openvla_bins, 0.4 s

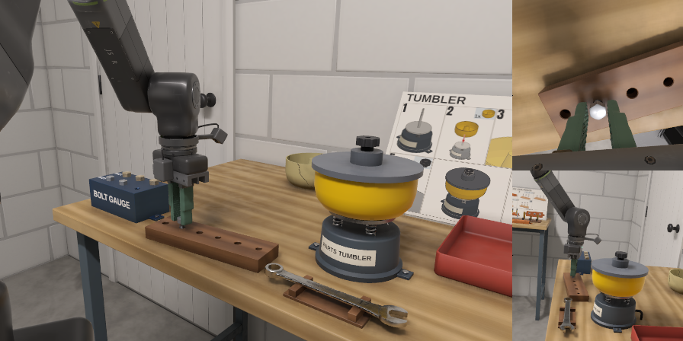R -140 85 741, -1 97 25, 71 19 -68, 21. Base. Camera 318, 1 -97 -25

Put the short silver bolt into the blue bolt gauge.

128 118 126 128 128 128 0 128 128 128
